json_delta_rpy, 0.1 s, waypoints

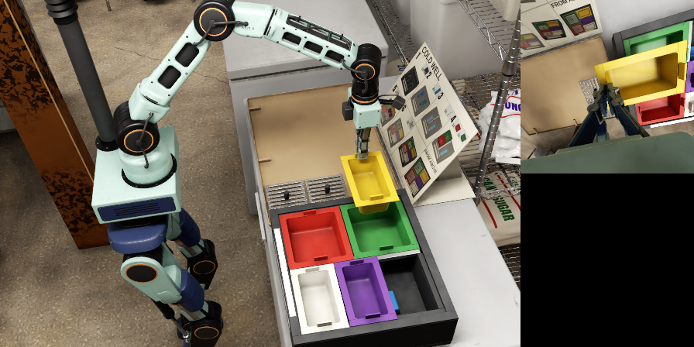R 593 -76 239, 0 1 -100, 0 -100 -1, 3. Base. Camera 289 -1151 1316, 2 70 -72, 99 -12 -9

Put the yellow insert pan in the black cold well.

{"arm": {"position": {"x": 7.4, "y": -60.6, "z": 0.0}, "rotation": {"roll": -0.7, "pitch": -0.5, "yaw": -0.4}, "grip": 0.00}, "base": {"forward": -0.1, "left": 0.0, "turn_left": 0.0}}
